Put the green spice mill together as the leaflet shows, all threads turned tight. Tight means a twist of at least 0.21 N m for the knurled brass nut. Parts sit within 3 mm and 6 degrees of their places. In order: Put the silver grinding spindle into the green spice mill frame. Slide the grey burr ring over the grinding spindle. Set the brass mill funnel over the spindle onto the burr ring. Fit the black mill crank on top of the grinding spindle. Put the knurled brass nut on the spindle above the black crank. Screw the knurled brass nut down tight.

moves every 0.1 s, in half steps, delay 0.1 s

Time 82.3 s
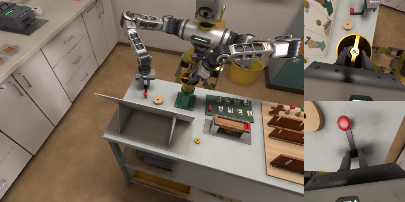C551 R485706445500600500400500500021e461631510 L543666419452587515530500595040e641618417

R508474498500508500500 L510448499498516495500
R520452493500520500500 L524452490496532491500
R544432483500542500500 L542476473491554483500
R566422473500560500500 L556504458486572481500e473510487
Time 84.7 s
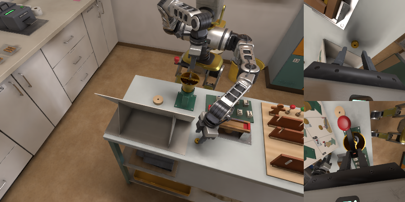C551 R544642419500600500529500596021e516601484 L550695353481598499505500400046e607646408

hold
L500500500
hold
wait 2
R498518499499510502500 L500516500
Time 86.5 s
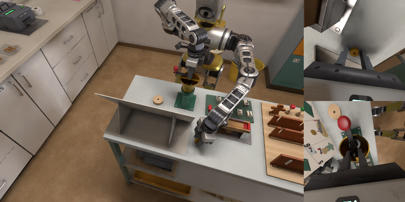C551 R544658419500600499538501593021e512602484 L550705353480598499505500400038e608651407

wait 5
R500500500
hold
hold
hold
R500500500500500500516
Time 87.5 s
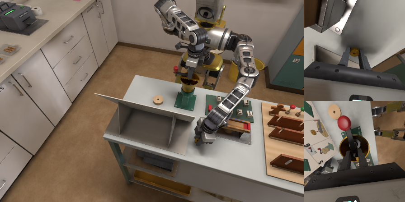C551 R544658419500600499538501593021e512602484 L550705353480598499505500400027e608651407

hold
hold
hold
R500492500 L502494501500498500500
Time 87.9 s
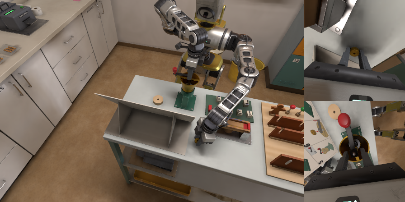C551 R544658419500600499538501593037e512602484 L550705353480598499505500400027e608651407

R500472500 L505474503500492500500
R494454503496500491500 L513448510500478500500
R474444513486500464500 L523432529500454500500
R451444523476500441508 L528426548500436500500
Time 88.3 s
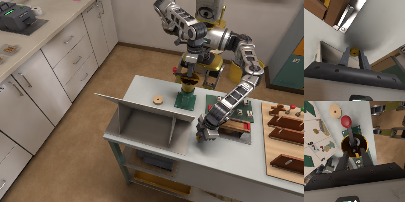C551 R543651419506600497538501593037e511601485 L552698354481598497518500402027e612647407

R429458524472500427500e341532587 L519424561500430500500e567442508
R415476521471500422500e342566590 L508422567503426499500
R408496522469500421500 L497422571503422499500
R408514524470500423500 L489424576500418500500
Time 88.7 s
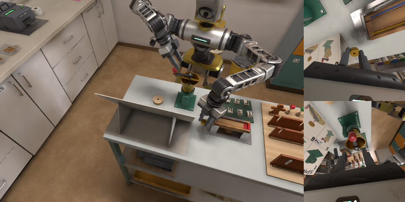C551 R527643424557579477538500593045e479608503 L555681368485598487566500425027e626635408

R426530525474500432500 L481426579500418500500
R452536521478502444500 L479426578502418501500e470440525
R488530509488500468500 L476428580502418501500e458438529
R515518497495500488500 L473430581500418500500e450442532
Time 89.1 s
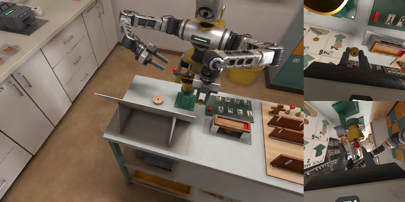C551 R513650429585539465538499592045e458634519 L551665385495598481597501477027e624623412

R518508492 L473432581500418500500e445446536
L475432582500416500500e444448542
L476430583500416500500e446452548
L479432582502418501500e451452550
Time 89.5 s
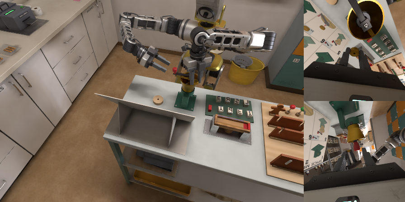C551 R516652428586537465538500592045e457636519 L546650403508598482592500539027e613611420

L488444574502428501500e466450557
L497460563500442500500e480460548
L500490537500466500500e494482522
L502516513500486500500
